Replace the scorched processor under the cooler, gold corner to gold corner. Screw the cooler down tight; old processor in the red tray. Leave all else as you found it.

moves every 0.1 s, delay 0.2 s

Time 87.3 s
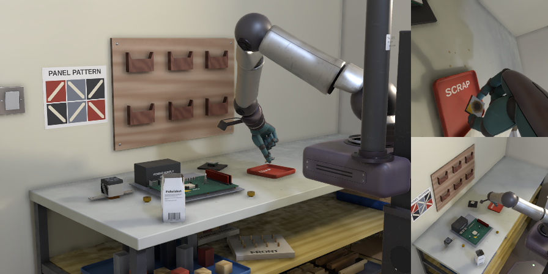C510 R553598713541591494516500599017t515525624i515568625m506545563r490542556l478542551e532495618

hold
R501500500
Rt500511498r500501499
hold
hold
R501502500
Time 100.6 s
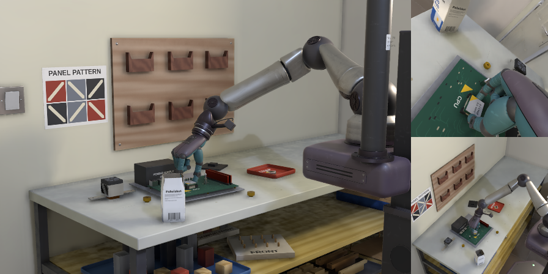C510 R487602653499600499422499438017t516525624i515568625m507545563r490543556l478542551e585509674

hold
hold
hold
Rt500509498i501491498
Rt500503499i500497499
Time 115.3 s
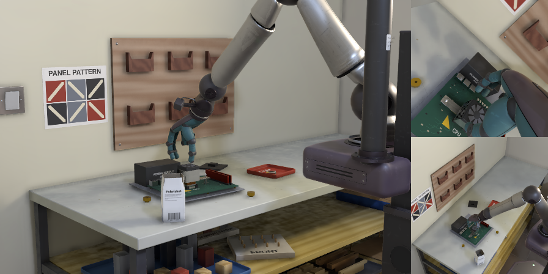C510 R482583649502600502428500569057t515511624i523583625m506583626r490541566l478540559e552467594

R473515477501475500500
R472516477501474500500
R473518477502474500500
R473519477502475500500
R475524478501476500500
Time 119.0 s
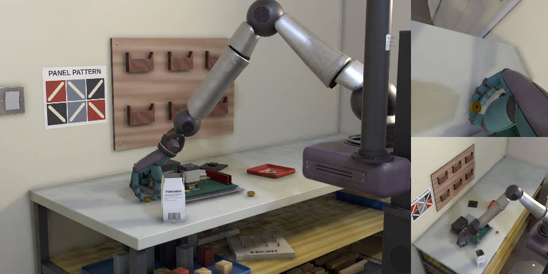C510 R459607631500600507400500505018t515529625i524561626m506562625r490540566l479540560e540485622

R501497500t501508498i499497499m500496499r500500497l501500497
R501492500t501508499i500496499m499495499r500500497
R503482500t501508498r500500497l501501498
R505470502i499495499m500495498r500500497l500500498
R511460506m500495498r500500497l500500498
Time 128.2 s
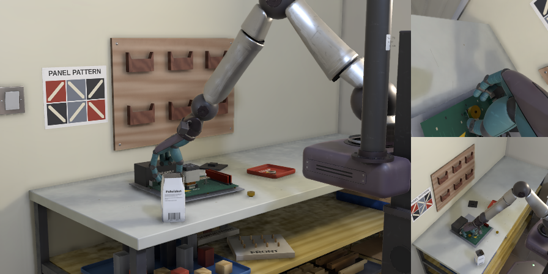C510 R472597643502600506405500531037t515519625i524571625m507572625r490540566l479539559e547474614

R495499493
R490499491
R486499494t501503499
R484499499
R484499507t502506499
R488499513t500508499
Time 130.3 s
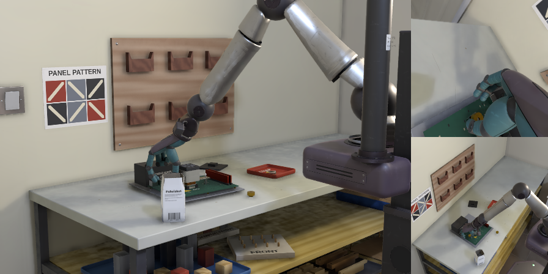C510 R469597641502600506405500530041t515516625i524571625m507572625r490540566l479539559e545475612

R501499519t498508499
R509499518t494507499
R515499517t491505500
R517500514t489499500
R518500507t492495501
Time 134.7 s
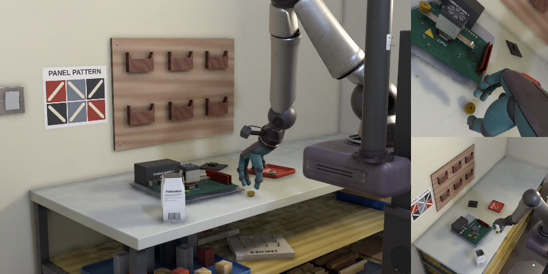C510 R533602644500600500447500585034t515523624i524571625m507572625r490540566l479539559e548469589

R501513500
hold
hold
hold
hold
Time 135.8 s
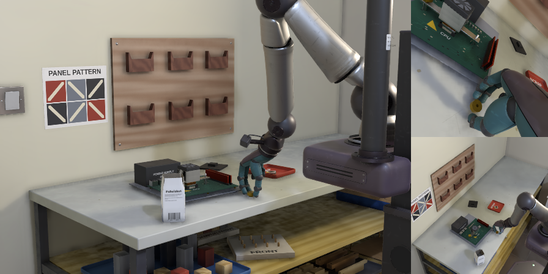C510 R533608644500600500446500584026t515526624i524567625m507567625r490540566l479539559e542475590

Rt500504500i500496500m500495500
Ri500496500m500495500
Rt499499500i500495500m500501500
Rt500505499i499499500m500498499
Rt501511497i499498499m499496498r500500498l500500498
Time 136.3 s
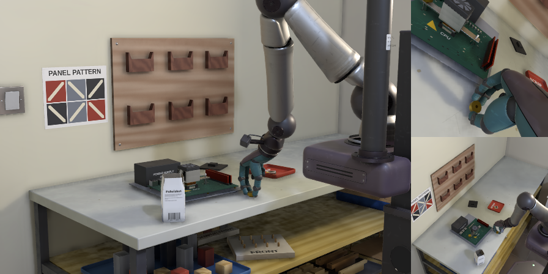C510 R533607644500600500446500584017t516529625i524562625m507561626r490540566l479539559e542475590

Rr500500497
R501499500i499497498l501500497
R501494500i499494498m500495498r500500497
R500486500r500500497l501501498
R499471501t500508498l501501498
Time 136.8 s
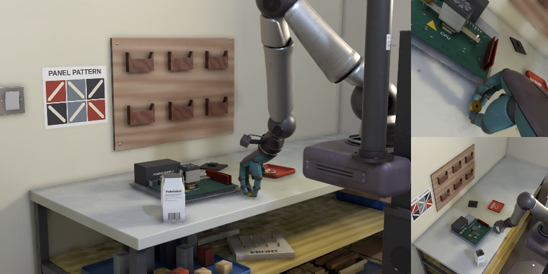C510 R533607644500600500446500584015t516531624i524562625m506561625r490540563l479539557e542475590

R494459504500498500500t500509498i499495499r500500497l500500498
R481455510500494500500l500500498
R467459517500489500500
R453471525500485500500r500501498l500501498
R444482530500483500500
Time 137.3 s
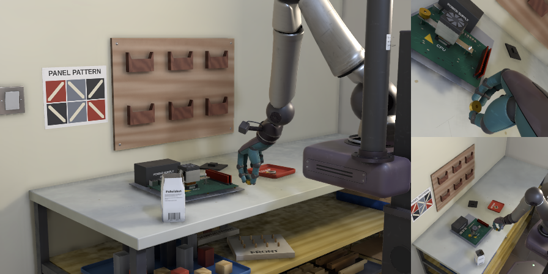C510 R530597645500600500445500583015t516531624i523562625m506560625r490540559l479540554e554465589

R441490532500482501500
R441495532500482501500t500510497i499494498m500495498r500501499l500501499
R451501526500485501500t500512497m500494498
R464507520500489501500t500513496i499493498r499501499
R479511511500493501500r499501499
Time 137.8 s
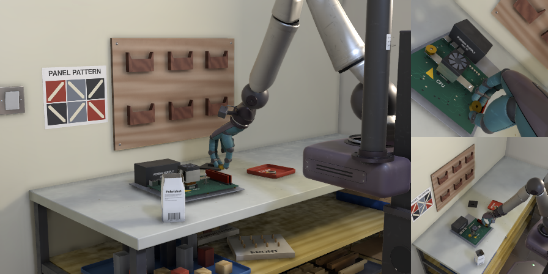C510 R509589656501600500428500569015t515531624i523562625m506560625r490541557l478541552e560462605

R491511505m500493497
R497508501t500508498i499495499m500495498r500501499
hold
R501501500
hold
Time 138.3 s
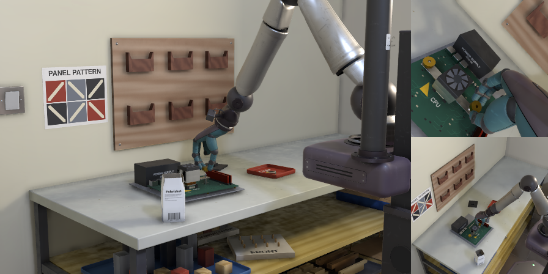C510 R500593661500600500421500561015t515531624i524561625m507560626r490542556l478542551e557466615

hold
R502500501
R502502501
R502504501
R501506501
R501506500500501500500
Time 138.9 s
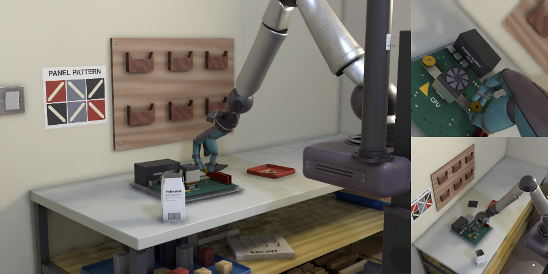C510 R499594662500600500421500561015t515531624i523561626m507560626r490543556l478542551e557467616

R501506500500502500500
R501505500500508500500
R502503500500514500500
R502501500500519500500
R502500500501521500500
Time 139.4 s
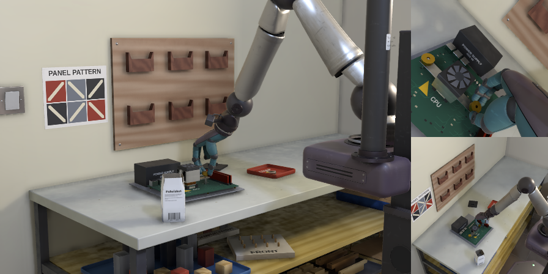C510 R499597662500600500424500564015t515531624i523561626m507560626r490543556l478542551e554468615

R502500500501520500500t501511497i500495498
R502500500501518500500t501512497i499494498m499494498
R502499500500513500500t501513496
Rt501511497
Rt501512497i499494498
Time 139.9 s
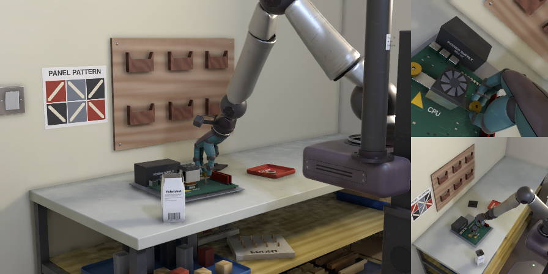C510 R499597662500600500443500582015t515531624i524561625m506560625r490543556l478542551e545472600

Rt501509497i499495498m500496498
hold
Rt500511497i499494498m500495498
Rt500506499i500497499m500498499
Rt500500501i500500501m500500501
Rt500498500i500502500m500502500
Rt500496500i500504500m500504500
Rt500491499i500509499m500512499r500499502l500499501
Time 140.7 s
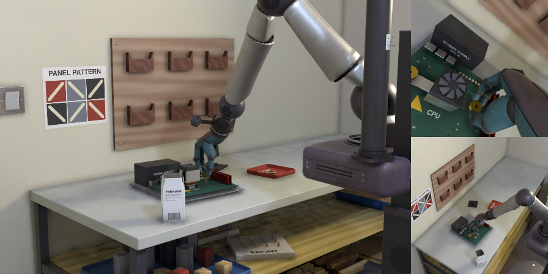C510 R499597662500600500446500584017t516530625i524562626m506561626r490543556l478542551e544473596

Rt500493500i500509500m500510500r500497503l500499504
Ri500505500r500498506l500499503
Rt499499500r500499504l501499505
R501500499500499500500
R501500498500497500500r500500502l500500503
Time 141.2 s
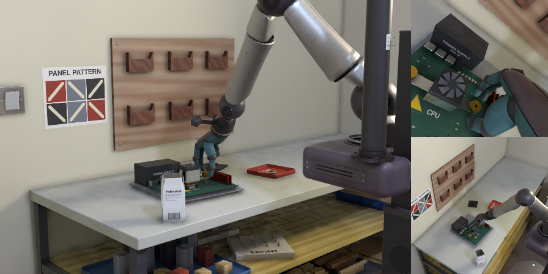C510 R500597662500600500446500584035t515522625i524571625m506571625r490540560l478540554e544473596

R501500498500495500500r500500502l500500502
R501499498500493501500r500500502
R502499499500494501500r500500502
Rr500500502l501500501
Rr500500502
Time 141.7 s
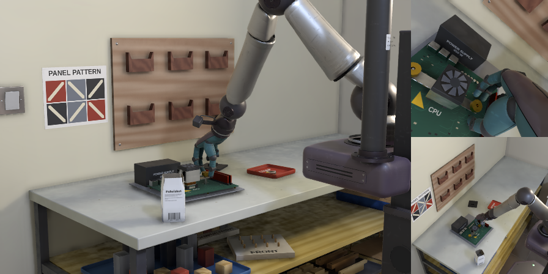C510 R500597661500600500442500581035t515522624i524571625m506572625r490540564l478540558e545473598

hold
Rl500499501
hold
R500499501
R498500505
R494500508
R490500507
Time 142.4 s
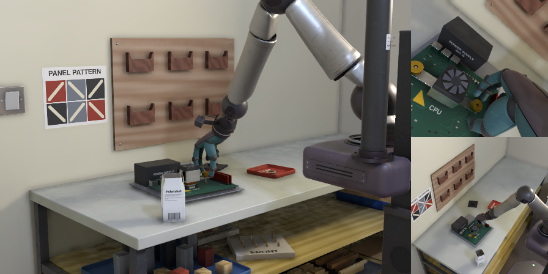C510 R499597661500600500440500580035t515522624i524571625m506572625r490540566l479539560e546472600

R486500504
R484499503t500501500
R484499507
R488499513t502505500
R495499518t501507499
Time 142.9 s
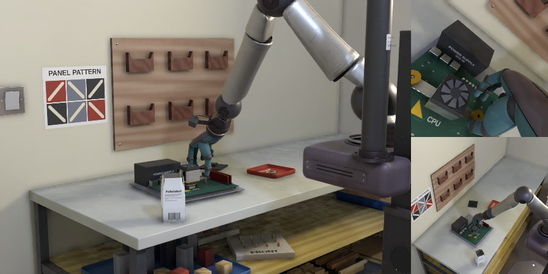C510 R495597663500600500440500580039t514517625i524571625m506572625r490540566l479539560e544474602

R504499520t499508499
R512499517t496507499
R519499510t494503499
R522500501t494499500
R519500491t495496500
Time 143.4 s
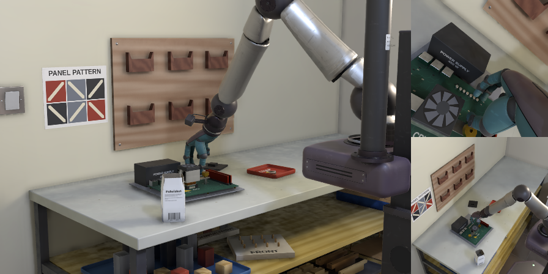C510 R493597669500600500440500580030t519526624i524571625m506572625r490540566l479539560e544475607

R515500485t496494501
R506500482t499492501
R499499482t501492502
R491499486t503494501
R486499491t504496501
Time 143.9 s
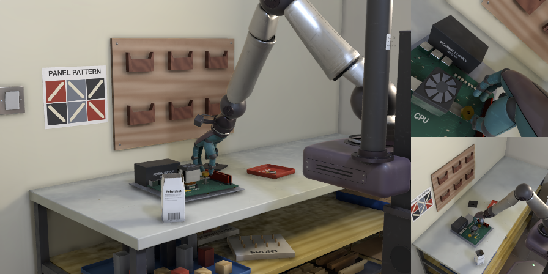C510 R499597666500600500440500580032t510524624i524571625m506572625r490540566l479539560e546472606

R484499499t505499501
R485499506t505502500
R488499513t504505500
R495499517t503507499
R504499519t500508499
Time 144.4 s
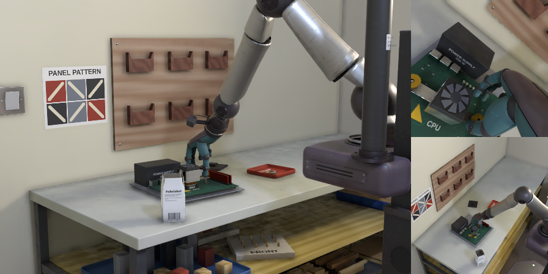C510 R493597664500600500440500580041t516515625i524571625m506572625r490540566l479539560e544474602

R512499517t497508499
R519499510t494505499
R522500502t493501500
R520500492t493497500
R516501486t495494501
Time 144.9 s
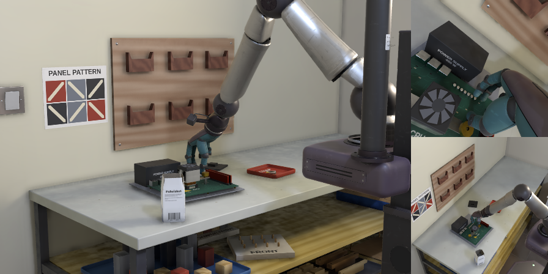C510 R495597670500600500440500580028t519528623i524571625m506572625r490540566l479539560e545474608

R507500482t497492501
R501500482t500491502
R498500486t502492501
Rt505495501
Rt506498500
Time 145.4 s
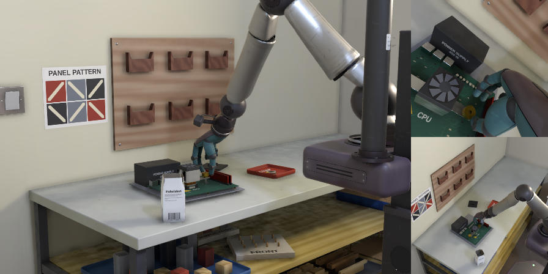C510 R499597665500600500440500580034t509522624i524571625m506572625r490540566l479539560e546472605

R501499499
Rt502502500
Rt500503500
R498499499
R493499498
R488499500t500503500
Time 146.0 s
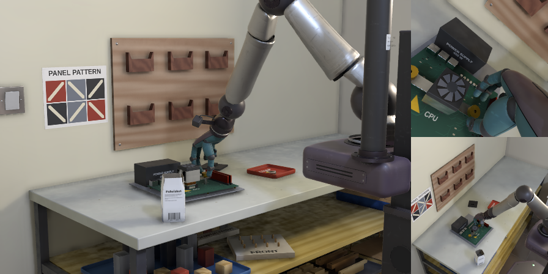C510 R498597664500600500440500580036t515520625i524571625m506572625r490540566l479539560e545473602

R485499503
R486499509
R490499515t501507499
R498500519t499508499
R507499519t498508499
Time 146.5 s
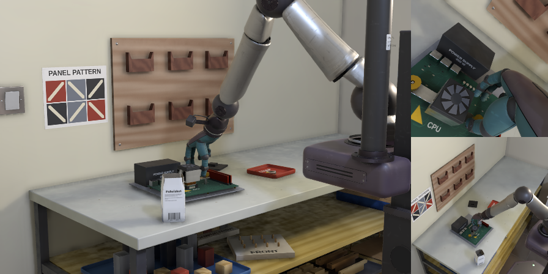C510 R493597664500600500440500580039t516518625i524571625m506572625r490540566l479539560e544474602

R515499515t495506499
R520499508t493502499
R520499499t494499500
R517500491t496496500
R512500486t498495500
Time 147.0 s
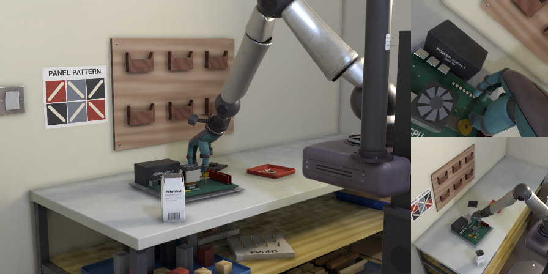C510 R496597670500600500440500580028t515529623i524571625m506572625r490540566l479539560e545474608

R505500483t500494501
R498499483t501493501
R491499485t503494501
R486499491t505496501
R483499499t505499501
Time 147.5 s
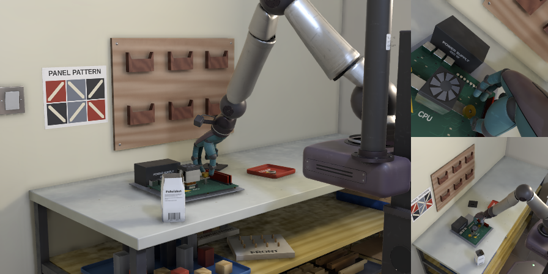C510 R499597665500600500440500580034t510522624i524571625m506572625r490540566l479539560e546472604

R485499507t505501501
R488499513t505504500
R495500517t504507499
R502499519t502510499
R508499519t498512499
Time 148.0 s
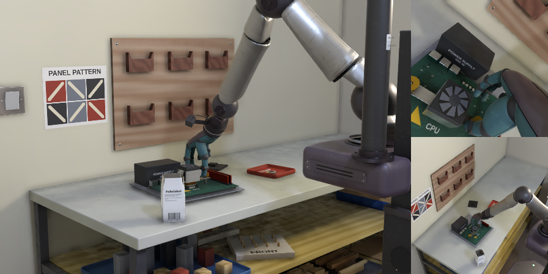C510 R493597665500600500440500580043t517514625i524571625m506572625r490540566l479539560e544474603

R511499519t495514499
R515499515t492515498
R521499509t487515498
R524499500t484515498
R523499491t482512498
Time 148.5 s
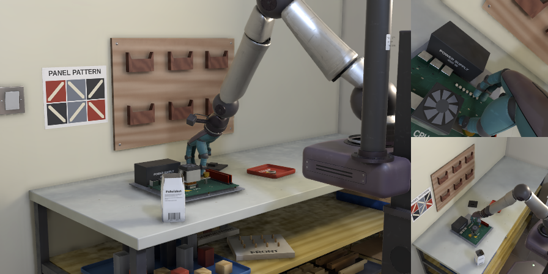C510 R494597670500600500440500580039t529518625i524571625m506572625r490540566l479539560e545474608

R518500482t480507498
R511501476t479500499
R506501477t479494500
R504501483t481488501
Rt487486501
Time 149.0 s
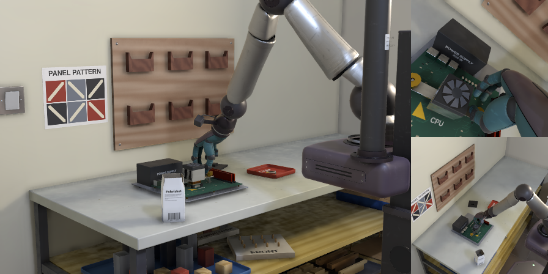C510 R499597665499600500440499580018t518538621i524571625m506572625r490540566l479539560e546472605

R500500497t505491502
Rt511495502
Rt511498502
hold
hold
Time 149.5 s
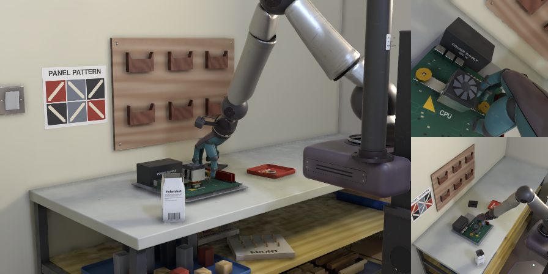C510 R500598662500600500440500580034t511523624i524571625m506572625r490540566l479539560e546472601

R504499503500495500500t501500500
R506500507500489500500
R508500510500483500500e520492543
R508499510500479500500
R506498507500476500500
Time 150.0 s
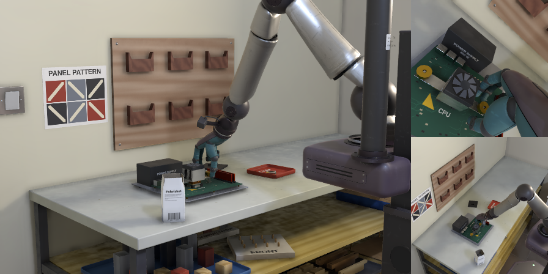C510 R501598663500600500435500576034t515522624i524571625m506572625r490540566l479539560e547471604

R504498503500475500500
R503498502500474501500
R502498501500474501500
R502499501500476501500
R502499500500478501500
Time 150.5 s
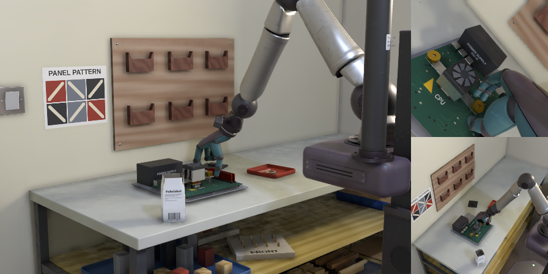C510 R502598665501600500414501551034t515522624i524571625m506572625r490540566l479539560e559469624

R501498500500485501500
hold
hold
R501499500
hold
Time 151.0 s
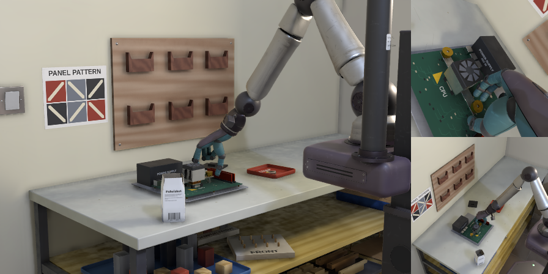C510 R502598665500600501404500530034t515522624i524571625m506572625r490540566l479539560e573471642

hold
hold
Rt500512500i500488500m500488500
R502500499t501511498i499495499m500495498r500500499l500500499
Rt500503500i500496500m500496500r500500501
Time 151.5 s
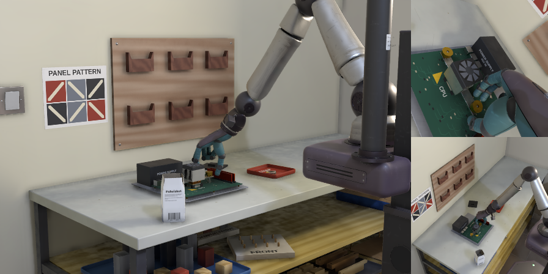C510 R502598665500600501404500529034t515523624i524571625m506571625r490540566l479539560e574471643

Rt500500501i500496500m500495500r500500501
Rt501515496i499491498m500491498r500500499l501501499
Rt504533486i497483494m499483492r500500497l501501497
Rt506541477i497479490m499479488
Rt504532484i498483493m499483491r500500497
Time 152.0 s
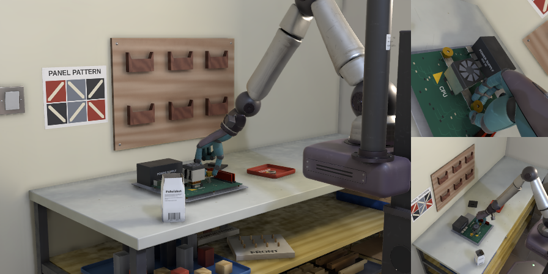C510 R502598665500600500404500529015t515532624i524561625m506563625r490540566l479539559e574471643

R502499499500503500500t501525489i497488495m499486493r500500497l500500498
R501499499500509500500t500523490i496490496l500500498
R501499500500518500500r500500497l500500498
R501499500500528500500t502524489i497488496r500500497l500501498
R501499500500535500500t502521491i497490497m499486494l500501498
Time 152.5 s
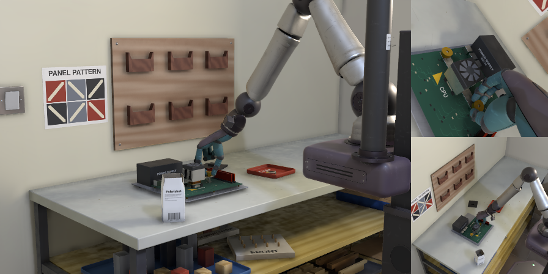C510 R502598665500600500406500534012t516534623i524560624m506563625r490540561l479540555e572471640

R501499501500539499500t503524490i497489496m499484493r500501497l500501498
R502499501500541499500t505528487i498486495m499482492l500501498
R503499502501542500500i498486494
R503499502501543500500r500501499
R503499502501544500500
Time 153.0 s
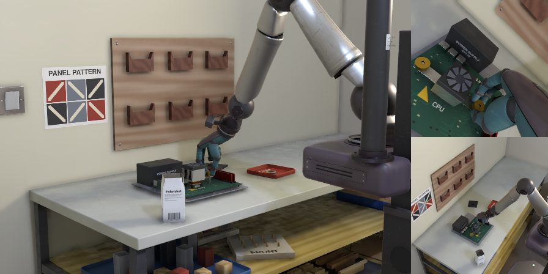C510 R502598665500600499428501569012t514534623i524560625m505563625r490541557l478541552e552470614

R503499501501545499500t504531486i496485494m501480491r499501499
R503498501501545499500
R503498500501542500500t504530487i497485495m499481492r500502499
R503499500501536500500t505529487i498486495m496483492
R504499500500528500500t507527489i498489496m496484493
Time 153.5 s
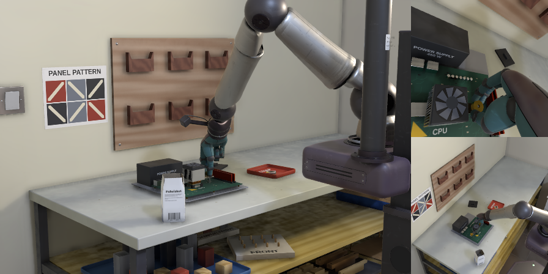C510 R502598665500600500485500599012t513533623i523559624m510563625r490542556l478542551e536483582

R504499500500517499500t507523491i498492497m499485494
Rt507520493i498493497m499487494
Rt507518494i498494498
Rt507517495
hold
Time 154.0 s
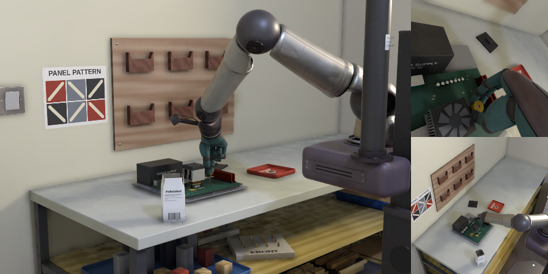C510 R501598665499600501514500599013t512533623i524558625m507564626r490543556l478542551e531495571

Rt506515495i498494498m499488495
Rt502507498i499497499m500495498
Rt500499500i501500500m500501500
Rt500497500i500502500m500503500
Rt500496500i500504500m500504500
Rt501490500i500511500m500509500r500499502l500499502
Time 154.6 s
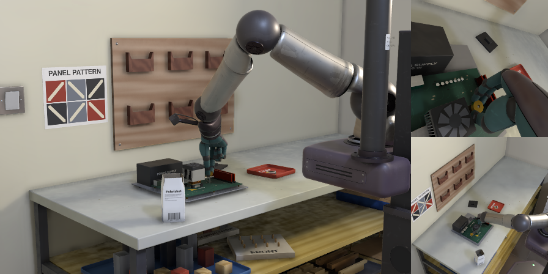C510 R501597665499600501515499599015t513532624i524560625m507565626r490543556l478542551e530495571

Rt501492500i500512499m500506499r500498506l500499503
Ri499508500m500503499r500498504l501497504
Rt501498500i499502500r500497504l501499505
Rm500499500r500498504l500500503
Rl500500503
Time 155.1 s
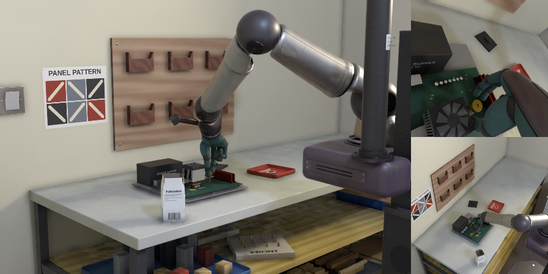C510 R502598665500600500515500599035t514523624i524572625m507572625r490541560l478540554e530495571

R502500500500497500500
R502500500500492500500r500500502
R502499499500482500500l500500501
R502499500500471500500r500501501
R502499500500462500500r500501501
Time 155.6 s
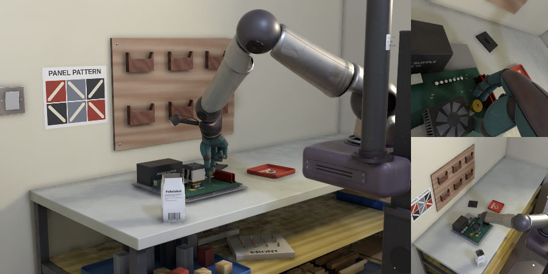C510 R502598665500600500512500599035t515522624i523572625m507572625r490539564l478539558e531495571

R502499499500458500500
R501498499500462501500
R500497498500471501500
R500497499500482501500
hold
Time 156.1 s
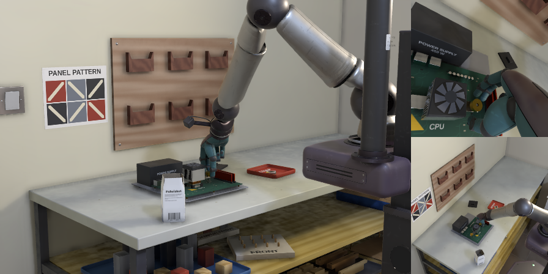C510 R503598665501600500466500594035t515522624i523572625m507572625r490540566l478539559e538479588

R501499499500496501500
hold
hold
R502499500500500500500
Rt500508500i500493500m500492500
